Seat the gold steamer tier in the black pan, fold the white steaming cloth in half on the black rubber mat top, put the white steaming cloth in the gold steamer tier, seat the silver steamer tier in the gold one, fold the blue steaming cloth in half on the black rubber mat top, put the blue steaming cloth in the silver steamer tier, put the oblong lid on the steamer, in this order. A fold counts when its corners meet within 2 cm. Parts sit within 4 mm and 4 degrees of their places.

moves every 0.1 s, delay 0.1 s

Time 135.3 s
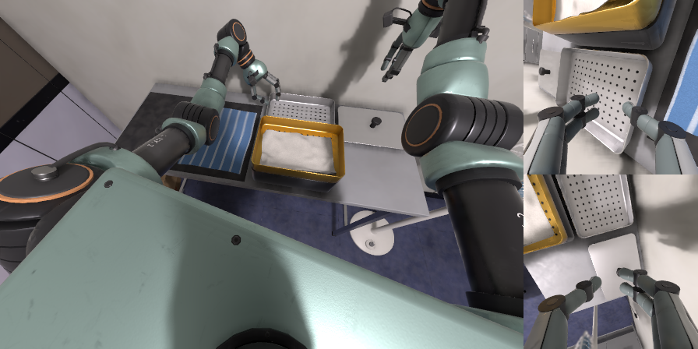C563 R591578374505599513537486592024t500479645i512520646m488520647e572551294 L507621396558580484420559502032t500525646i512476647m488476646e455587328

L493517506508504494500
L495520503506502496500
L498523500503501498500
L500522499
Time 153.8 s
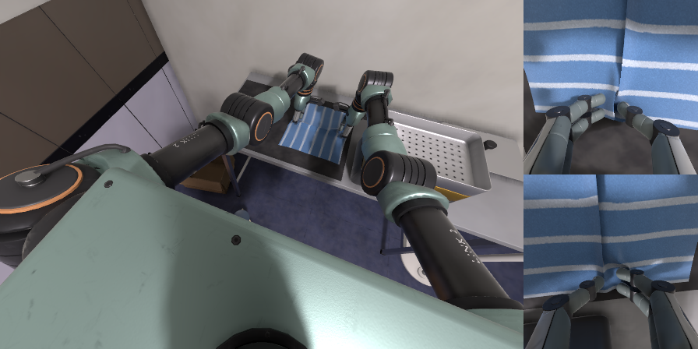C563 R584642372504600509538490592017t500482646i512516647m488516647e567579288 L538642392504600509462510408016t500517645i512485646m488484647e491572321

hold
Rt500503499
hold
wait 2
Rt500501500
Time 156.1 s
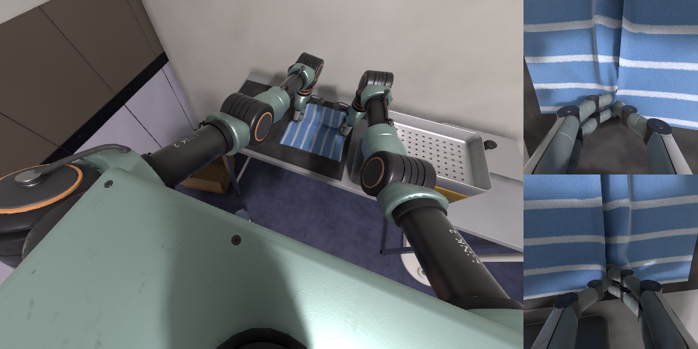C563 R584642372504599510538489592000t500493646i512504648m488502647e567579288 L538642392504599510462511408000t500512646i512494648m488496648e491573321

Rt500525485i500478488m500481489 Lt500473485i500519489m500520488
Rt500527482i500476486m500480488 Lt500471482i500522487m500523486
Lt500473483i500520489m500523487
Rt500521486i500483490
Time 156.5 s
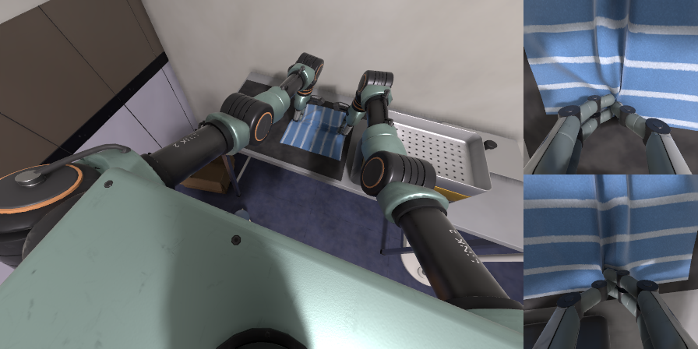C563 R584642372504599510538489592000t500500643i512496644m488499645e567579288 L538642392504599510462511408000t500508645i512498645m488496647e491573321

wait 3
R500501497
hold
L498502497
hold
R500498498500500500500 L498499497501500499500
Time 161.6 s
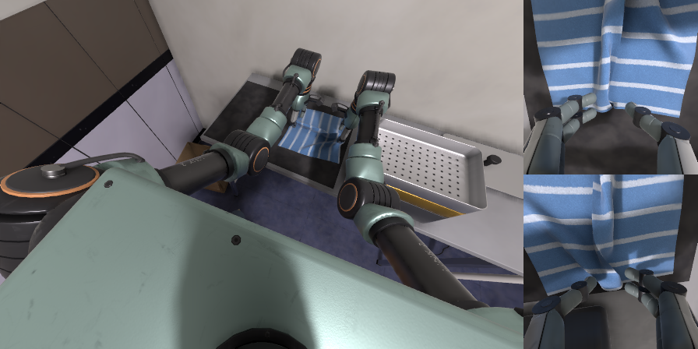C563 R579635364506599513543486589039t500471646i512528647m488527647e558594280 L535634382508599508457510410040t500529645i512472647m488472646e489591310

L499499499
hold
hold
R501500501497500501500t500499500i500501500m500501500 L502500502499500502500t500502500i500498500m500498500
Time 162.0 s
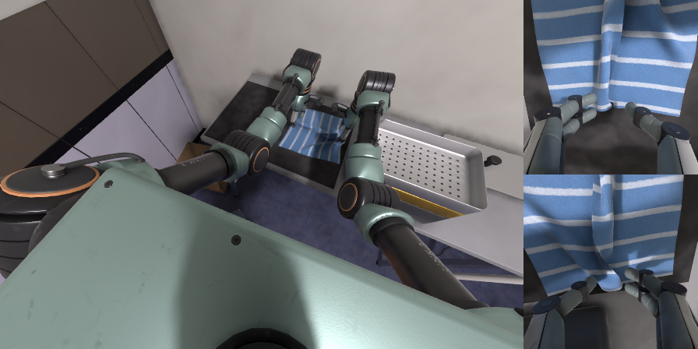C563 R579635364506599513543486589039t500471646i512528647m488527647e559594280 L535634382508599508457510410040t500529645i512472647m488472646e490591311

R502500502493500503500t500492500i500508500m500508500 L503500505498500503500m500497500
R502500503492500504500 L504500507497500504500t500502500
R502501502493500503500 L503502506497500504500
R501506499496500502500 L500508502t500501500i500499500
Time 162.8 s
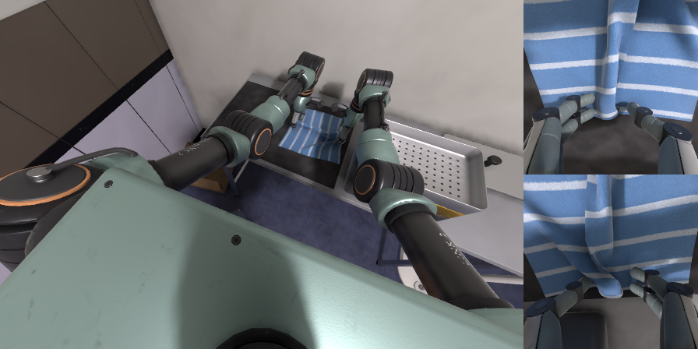C563 R580641365500600501544499590055t500464646i512535647m488535647e565583286 L537641385502600503457504410045t500531645i512470647m488469646e491582316

R501503501 L498503496
hold
R500500499
Rm500502500
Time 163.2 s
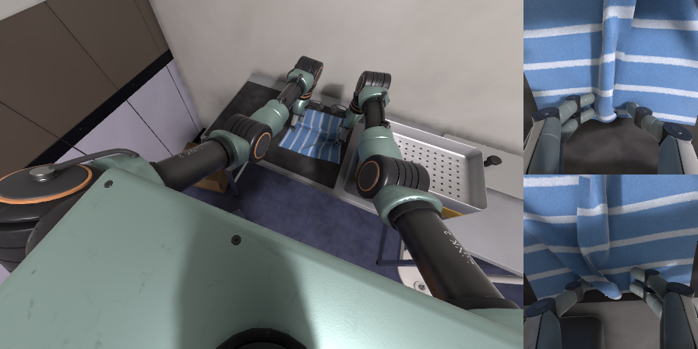C563 R580642367500600501544499590055t500463646i512535647m488534647e566581287 L536642384502600503457504410044t500530645i512470647m488469646e491583316

hold
Lt500502501
Rt500505500i500495500m500496500 Lt500496500i500506499m500505500
R500501499499500500500 L500501499499500500500
Ri500495500m500495500 L500502499499500501500t500495500i500505500
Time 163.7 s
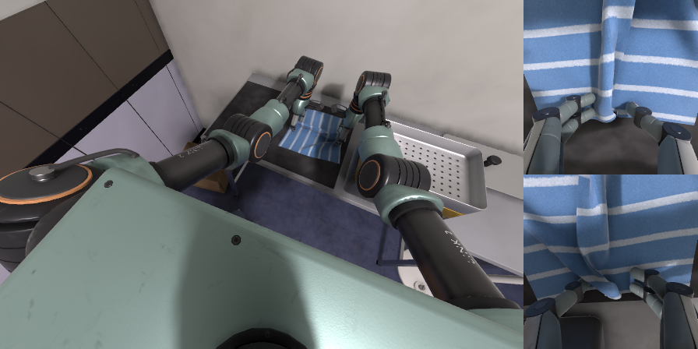C563 R581642367500600500544500590052t500464646i512533647m488533646e566580288 L536643384502600502456503410039t500529645i512473646m488472646e491582317

R500502498499500501500t500505500i500495500m500495500 Li500504500m500505500
Rt500505500i500495500m500495500 L500502499500500500500t500495500i500504500m500505500
Rt500506500i500495500 Li500505500
Rt500506500i500494500m500495500 L500502500t500495500i500505500m500505500
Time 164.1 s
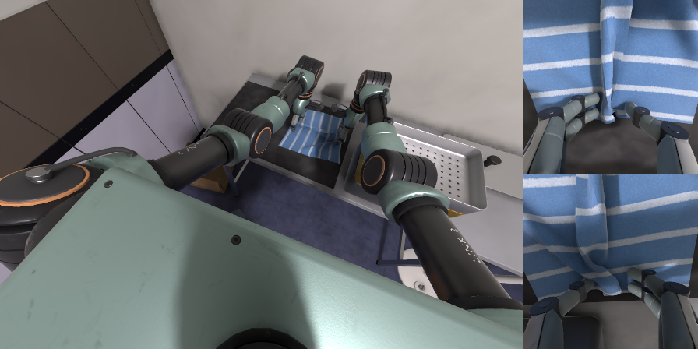C563 R581642367500600500544500590044t500470646i512530647m488532647e567578289 L536643384501600501456501410034t500528646i512478646m488476647e491580318

Rt500506500i500494500 Li500504500m500505500
Rt500506500m500495500 Lt500494500i500504500m500505500
Rt500506500i500494500 Li500504500m500505500
Rt500506500i500494500 Lt500493499i500504500m500505500
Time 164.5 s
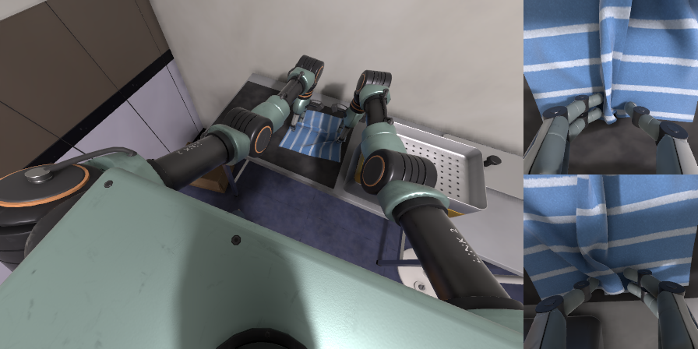C563 R581642367500600500544500590035t500476646i512525647m488531647e567578289 L536642384501600501456501410029t500528646i512482646m488481647e491580318

R499503497t500506500i500494500m500499500 Lt500493499i500504500m500505500
Rt500506500i500494500 Lt500493499i500504500m500506500
Rt500506500i500494500 Lt500493499i500504500
Rt500506500i500497500 Lt500494499i500505500m500506499
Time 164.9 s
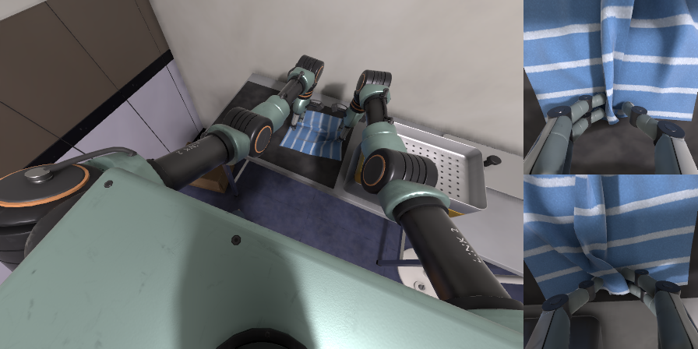C563 R581642368500600500544500590026t500483646i512521647m488530647e567578289 L536642385501600502456502410020t500523646i512487646m488485647e491580318

Rt500507499i500498499 Lt500494499i500505500m500506499
Rt500507499 Lt500495500i500505500m500503500
Rt500506499 Lt500495500i500505500m500501500
Rt500505500i500499500 Lt500495500i500505500
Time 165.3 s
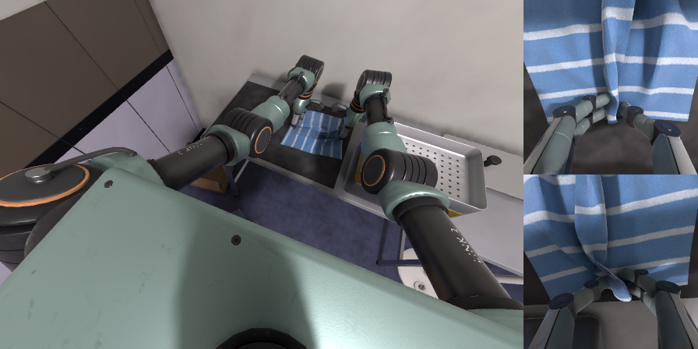C563 R581642368500600500544500590019t500490645i512521647m488531647e567578289 L537642385501600502456502410013t500519646i512491647m488486647e491580318

Rt500505500 Lt500494500i500506500
R498503496t500505500 Lt500494499i500506499
Rt500505500 Lt500493499i500502499
Rt500504499i500498499m500499500 Lt500494499
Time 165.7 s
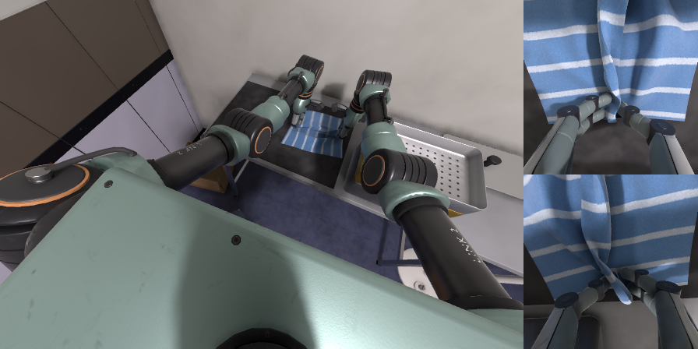C563 R581642368500600500544500590015t500495646i512522647m488531647e567578289 L537642385501600502456503410007t500514646i512493647m488486647e491580318

Rt500511494i500489497m500490498 Lt500494499
R498503496499500500500t500521487i500480493m500481495
R498500496500500500500t500524483i500477491m500475493 L499500498501500500500t500497499i500503499m500503499
R498495496501500499500t500519487 L499496497502500499500t500487494i500512495m500512496
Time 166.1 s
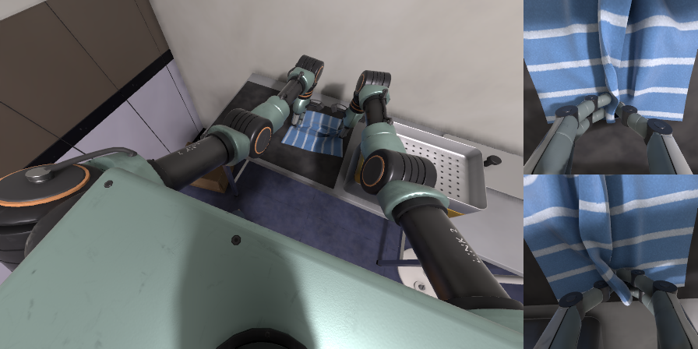C563 R581643367500600500544500590000t500503642i512516645m488523645e566580288 L536642384501600503456503410006t500511646i512492647m488485647e491581317

R498487497503500499500t500519487 L500488497503500498500t500477487i500520490m500520491
R497479496505500499500i500480492 L500479498503500498500t500474484i500523488m500522490
R498475495506500499500 L499475499502500497500
R498475495505500499500 L500474500502500497500
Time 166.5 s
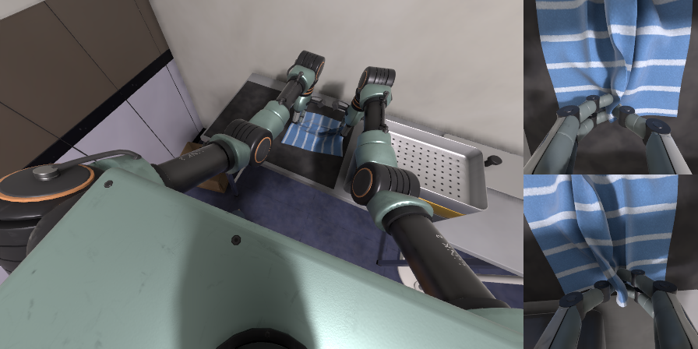C563 R580635366502600507544493590000t500503641i512516645m488520644e563588284 L537635384505600506457508410000t500507644i512495646m488493645e491586314

R498481496504500500500 L500481500502500498500m500516492
R498487497 L500487500501500498500
L500494499
hold
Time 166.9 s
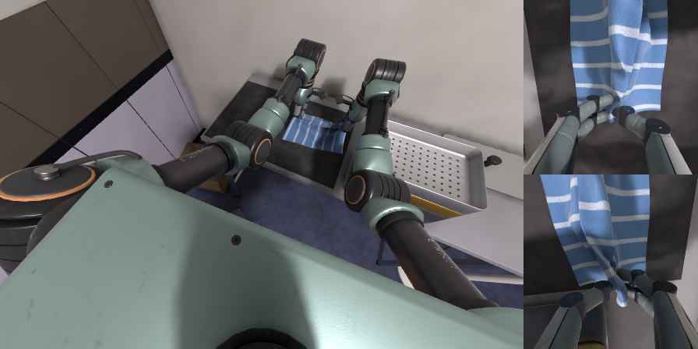C563 R579629365502599511544490589000t500503641i512516645m488520644e561590283 L537629385508599508457511410000t500507644i512495646m488493645e491586314

hold
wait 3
R500498500
L500499499
hold
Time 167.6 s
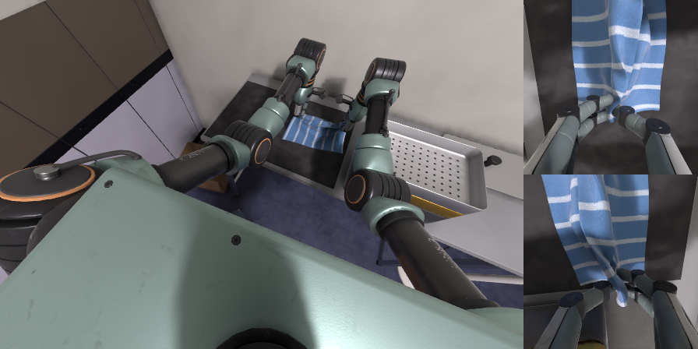C563 R579629365502599511544490589000t500503641i512516645m488520644e562589283 L537629385508599508457510410000t500507644i512495646m488493645e491586314

hold
R502494504502500499500 L502493504502500500500
R505487511503500498500 L505486510503500499500
R509478519504500496500 L509477518505500498500
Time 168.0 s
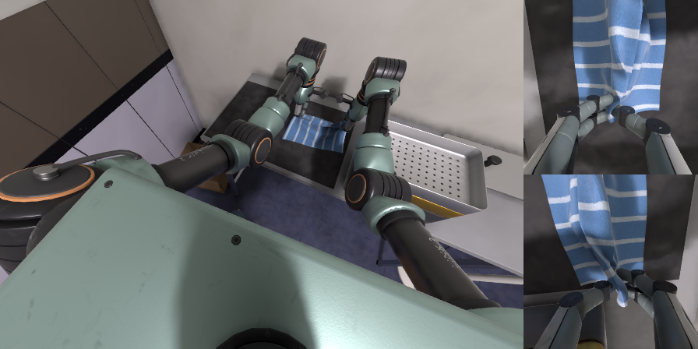C563 R580627367503599512544488589000t500503641i512516645m488520644e562587285 L538628386508599510457512411000t500507644i512495646m488493645e491583315

R512472525506501495500 L511472525508500498500
R514471528508501495500 L512471527509500498500
R514473528509500495500 L513473527511500497500
R514478527511500495500 L513477526513500494500
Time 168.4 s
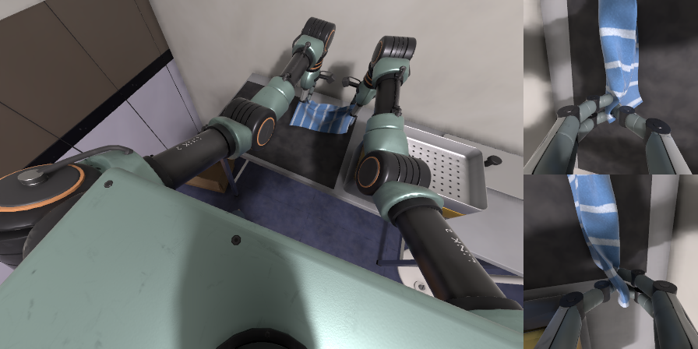C563 R586616379510597522543476587000t500504641i512516645m488520644e566574290 L544616398511597521457523413000t500507644i512495646m488493645e493569321

R513483525513500495500 L512483525515500493500
R513486525514500495500 L512486526516500492500
R512488525514500495500 L513488524515500492500
R508494516509500496500 L508494516511500494500
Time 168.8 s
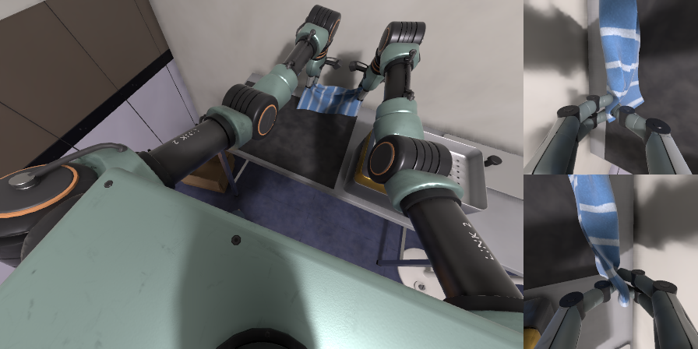C563 R592609392517591539541458581000t500504641i512516645m488520644e568569291 L550609411520589541461546420000t500507644i512495646m488493645e493567321

R503501505 L502501505504500497500t500477486
R496512491497500500500 L495512491495500501500
R489521479491500502500 L489520479489500504500
R485527472487500504500 L486527472487500506500
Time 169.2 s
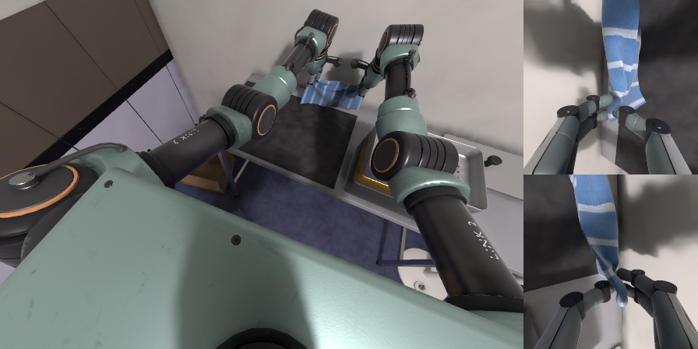C563 R593612393518590540540456580000t500504641i512516645m488520644e567571291 L550612411522588542462547420000t500507644i512495646m488493645e492569321

R485528469487500506500 L485529470487500508500
R486529470488500506500 L486529470488501508500
R487529471489500505500 L486528471489501507500
R487529472490500505500 L486529471489500506500
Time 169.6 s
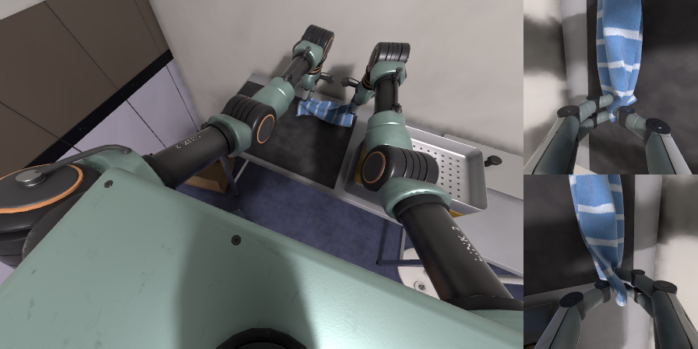C563 R586626380511597522543475587000t500504641i512516645m488520644e565579288 L544625399512596524457527414000t500507644i512495646m488493645e492576318

R487528474491500504500 L487527474489500505500
R489525476492500504500 L488525477490500504500
R491520481494500503500m500486495 L490520481493500504500
R494513487496500502500 L493513486496500503500
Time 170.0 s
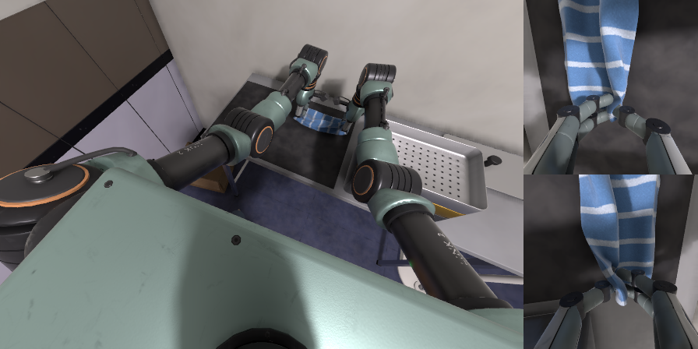C563 R581638369504599510544489589000t500504641i512516645m488520644e563586285 L539637388505599509456511411000t500507644i512495646m488493645e491581316

R496507492497500501500 L496507491498500501500
R498502495 L498503496499500500500
L499500498
hold
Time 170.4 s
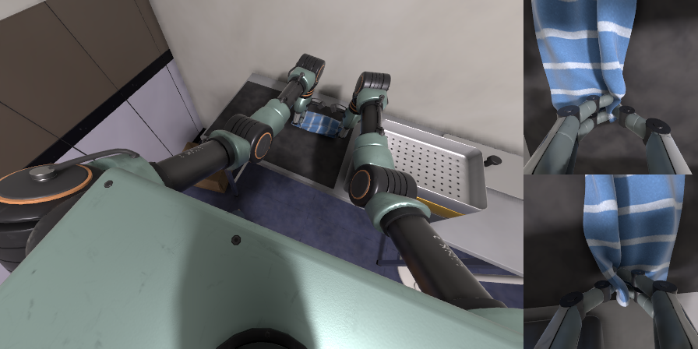C563 R580641367503600506544493590000t500504641i512516645m488519644e563587285 L538641386503600506456507410000t500507644i512495646m488493645e491583316

R500499499
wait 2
Rt500517489i500481493m500487496 Lt500478487i500519489m500515492
Rt500503496i500489496m500491498 Lt500490494i500508495m500505497
Rt500484503i500499500m500498501 Lt500507500i500492499m500492501
Rt500475504i500505501m500502502 Lt500515502i500484501m500486502
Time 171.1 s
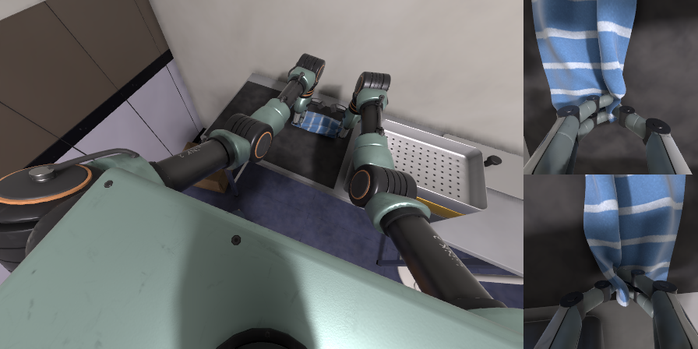C563 R580641367503600506544493590000t500502641i512515646m488518645e563587285 L538641386503600506456507410000t500507644i512495646m488492645e491583316

Rt500474504i500507501m500504502 Lt500517502i500483501m500486502
Rt500484502 Lt500512502
Rt500494501 Lt500504500i500495500m500496500
Rt500501500 Lm500499500
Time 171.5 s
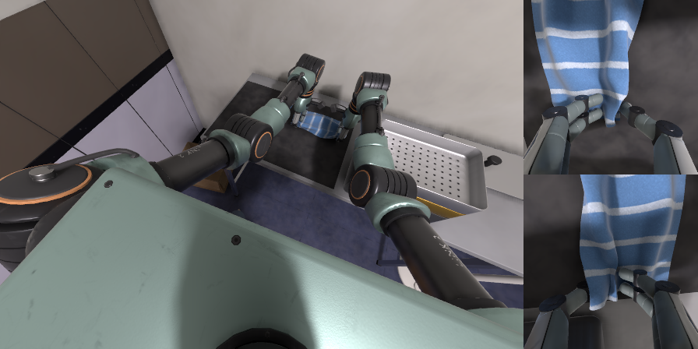C563 R580641367503600506544493590027t500477645i512521646m488521646e563587285 L538641386503600506456507410027t500523645i512479646m488479647e491583316

Rt500501500 Lt500499500
hold
R499498498 L498497498
R498495496 L497495496
R497489493499500501500 L496491493499499501500
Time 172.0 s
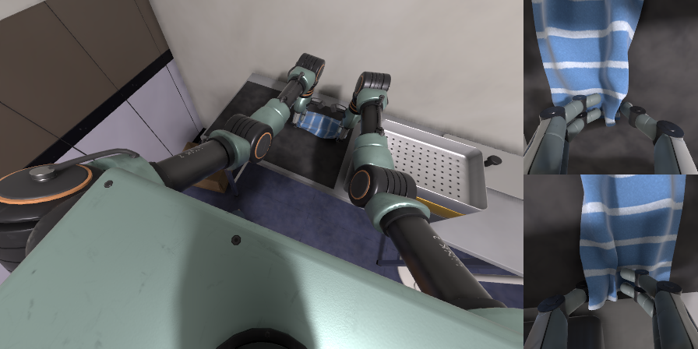C563 R580640366503600506544493590027t500478646i512522646m488521646e563588284 L537640385503600506456507410027t500522645i512478646m488478646e491584315

R497483490498500501500 L494484490498499501500
R497480488498500501500 L492480489498500501500
R497483489 L493483490498500501500
R498488493499500501500 L496489493
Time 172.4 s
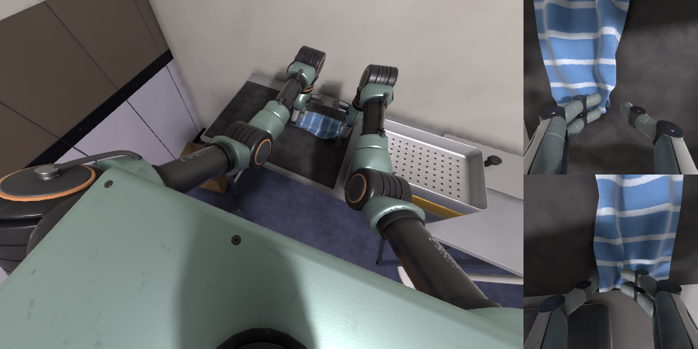C563 R579633362502600504544495590027t500477646i512522646m488521646e561590283 L535633381502600504457504410027t500522645i512478646m488478646e491587313

L498494497
R500498498
hold
hold
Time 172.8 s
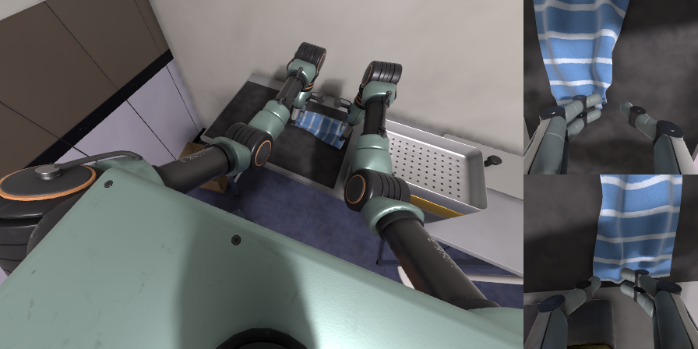C563 R578632361501600503544497590027t500478646i512522646m488521646e561590283 L534632381502600503457503410027t500522645i512478646m488478646e491587313

R499499499 L500498500
L502499506503500499500
L505501513507500497500
L508503522511501495500
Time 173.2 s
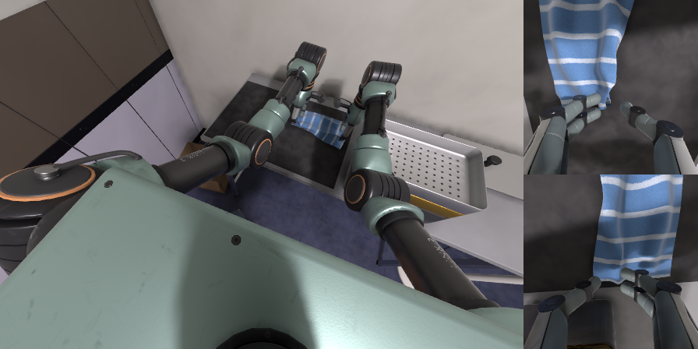C563 R578632362501600503544497590027t500478646i512522646m488521646e561590283 L536632384503600508457509410027t500522645i512478646m488478646e491586313

L510505528514501493500
L509506524512500494500
L506509516508500496500
L503510509
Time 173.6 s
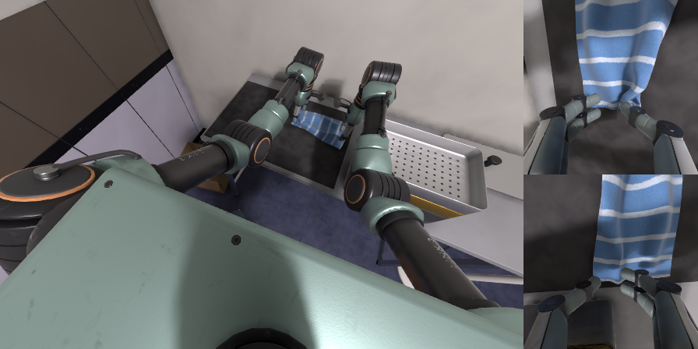C563 R578632362501600503544497590027t500478646i512522646m488521646e561590283 L540635395511597524458526413027t500522645i512478646m488478646e490586314

L501511503
L500508500
L500505499
L500502499
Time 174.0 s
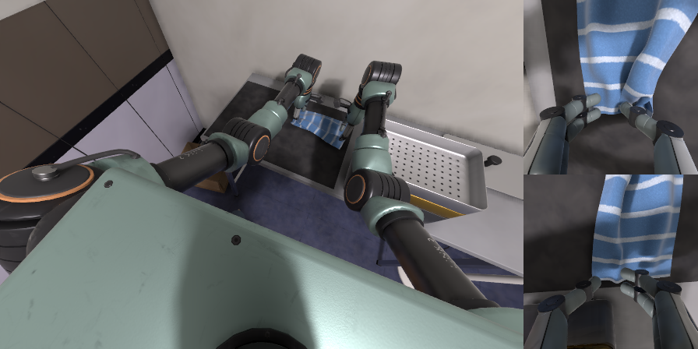C563 R578632362501600503544497590027t500478646i512522646m488521646e561590283 L540640396512596525458527414026t500522645i512478646m488478646e490585315

hold
hold
hold
L499500499t500501500
L500501500501500499500
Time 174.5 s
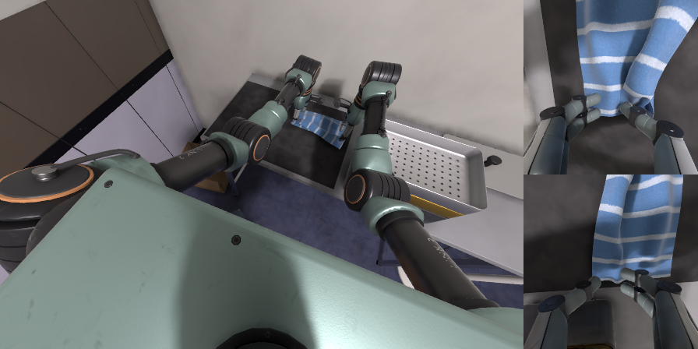C563 R578632362501600503544497590027t500477646i512522646m488521646e561590283 L540640397512596525458527414027t500522645i512478646m488478646e490585315

L501500502503500498500
L502500504504500498500
L504500507505500498500
L505500510506500497500t500500501
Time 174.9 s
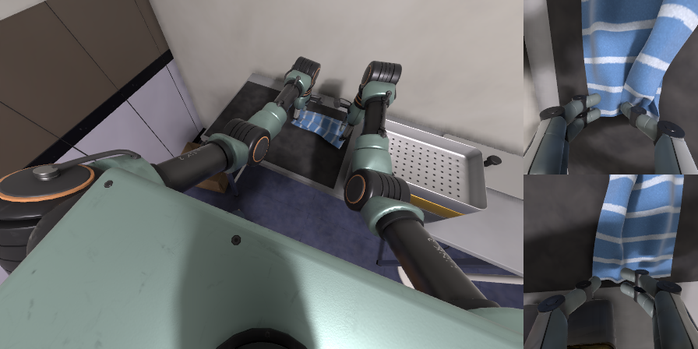C563 R578632362501600503544496590027t500478646i512522646m488521646e561590283 L542640399514594530458533415028t500523645i512478646m488478646e490586315

L506501512507500496500t500499501
L506501512508500496500
L506501512508500496500
L506501511508500496500
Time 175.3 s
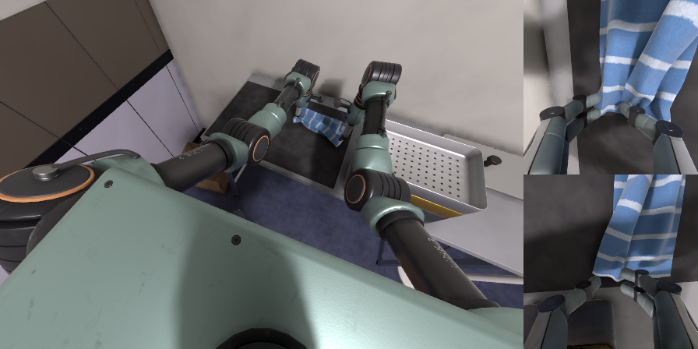C563 R578632362501600503544497590027t500478646i512522646m488521646e561590283 L545640405519590539461544419026t500521646i512478646m488478646e489585315

L505500512508500496500
L505500512508500496500
L505500512508500497500t500501500
L505500511507500497500
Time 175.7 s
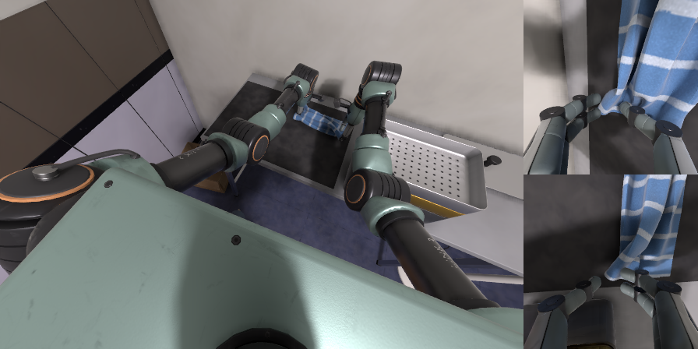C563 R578632362501600503544496590027t500477646i512522646m488521646e561590283 L547639411524584549463555425026t500521646i512478646m488478646e489585316

L503500507t500502500
L500500502502500499500
hold
hold
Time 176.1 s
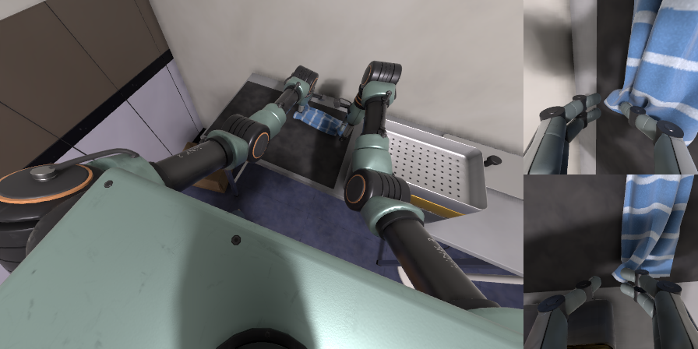C563 R578632362501600503544496590027t500478646i512522646m488521646e561590283 L548639413525581552464558427027t500522645i512478646m488478646e489584316

hold
hold
R497499499499500500500t500497500i500503500m500503500 L499497498t500505500i500497500m500497500
R492499499498500501500 L498494498t500506500
R486500498496500503500m500503500 L498489497
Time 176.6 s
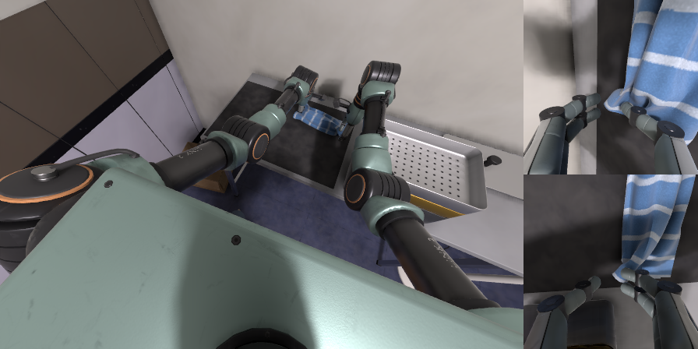C563 R577632362500600502544498590031t500476646i512523646m488523647e561589284 L548639413525581552464558427032t500526645i512477646m488477647e489585316

R481500497494501505500 L498483495499500500500
R479500497493501505500 L496481490497500501500t500499500
R480500497494501505500 L493483485494500503500t500498500
R484500497495501504500 L490485479490500505500
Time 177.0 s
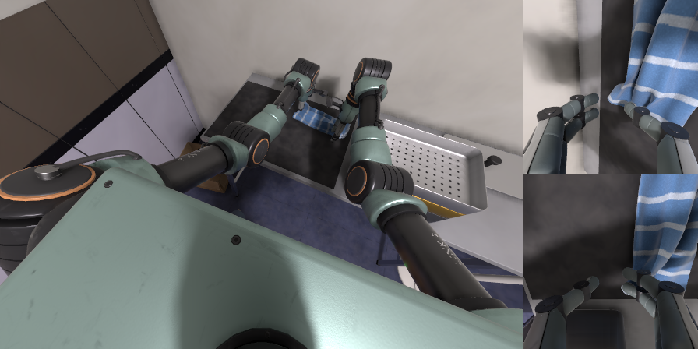C563 R568633361493599492545510589033t500475646i512524646m488524647e560584287 L546632409524584548463554424034t500527645i512475646m488476647e489587313

R490499497497501502500 L487487475487500506500
R496499498 L483491474486500507500
L480495475485500508500
L475500478485501508500
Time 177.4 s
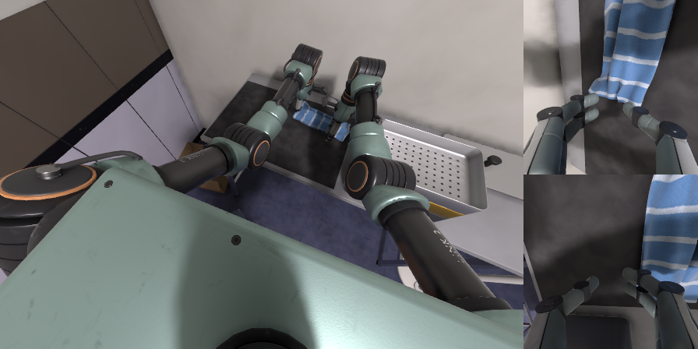C563 R566633360491599489545513588033t500475646i512524646m488524647e560582288 L539629398515594530459533415033t500526645i512475646m488476647e490587314

L471505481485501508500
L470508484486501507500
L472508486487501507500
L480505490491501505500
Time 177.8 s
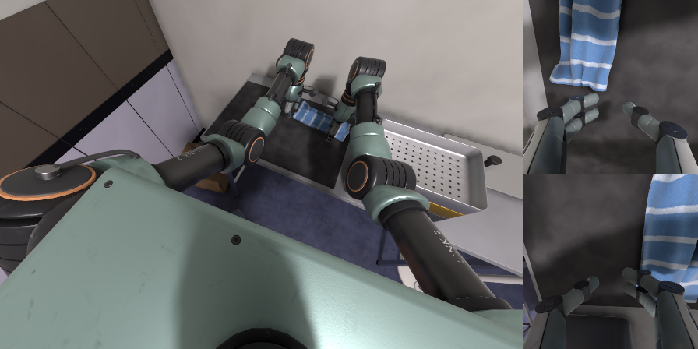C563 R566633360491599490545513588033t500475646i512524646m488524647e560582287 L527632390505599509455510411033t500526645i512475646m488476647e486587316

L487502493494501503500
L494501495
hold
hold
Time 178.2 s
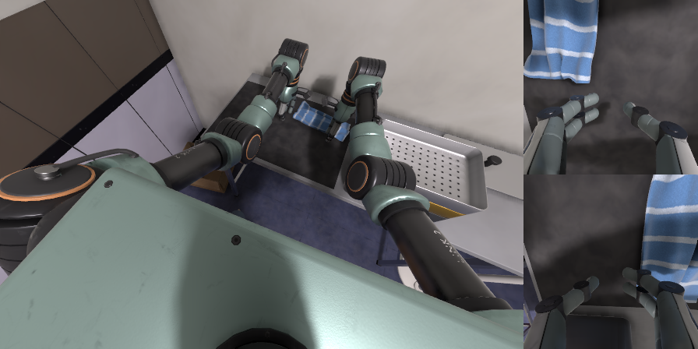C563 R566633360491599490545513588033t500475646i512524646m488524647e560582287 L524633389502600504454504411033t500526645i512475646m488476647e484587317

hold
R500496498 L500496499
R500490498e502487502 L500490499e500487503
R499483498e502478502 L500482499e500478502
R499479498500500500500e502475502 L499479498500500500500e500476502
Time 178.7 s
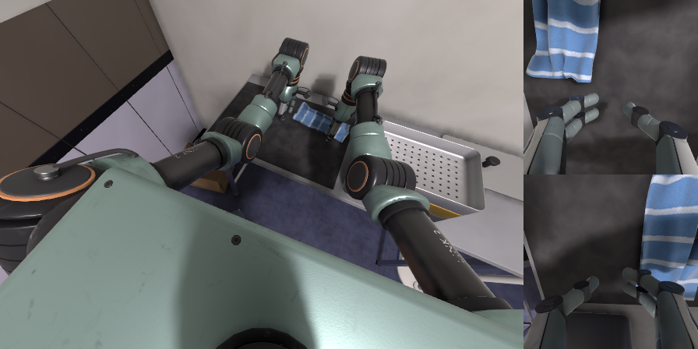C563 R566633360491599490545513588033t500475646i512524646m488524647e560582287 L524633389502600504454504411033t500526645i512475646m488476647e484587317

R499483497e502480502 L499484498e500481502
R500489499e502487502 L499490499e500488502
hold
hold
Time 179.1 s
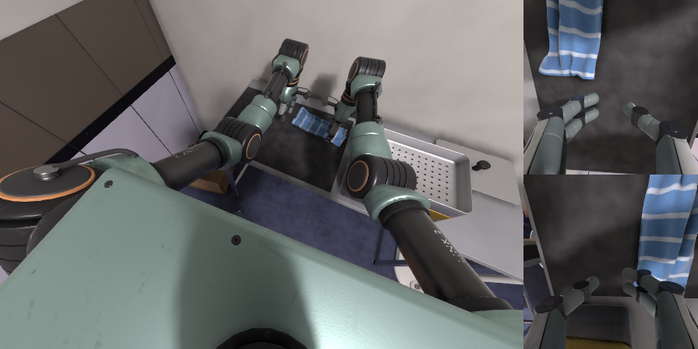C563 R566633360491599489545514588033t500475646i512524646m488524647e560581288 L524633389502600503454504411033t500526645i512475646m488476647e485587317

hold
hold
hold
L500499498 B502494501
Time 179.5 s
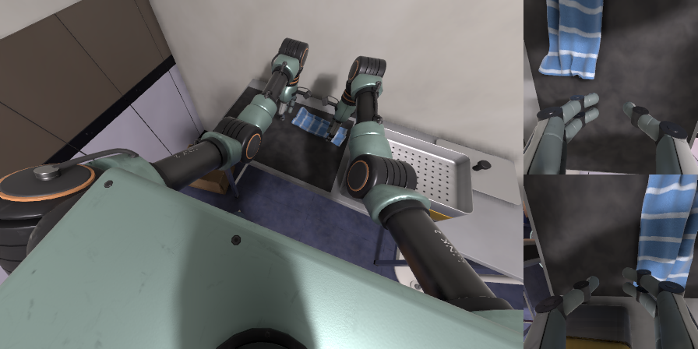C563 R566632360491599489545514588033t500475646i512524646m488524647e560582288 L523633389502600503454504411033t500526645i512475646m488476647e484587317

B505481502
B508467504
B510461504
B509464504
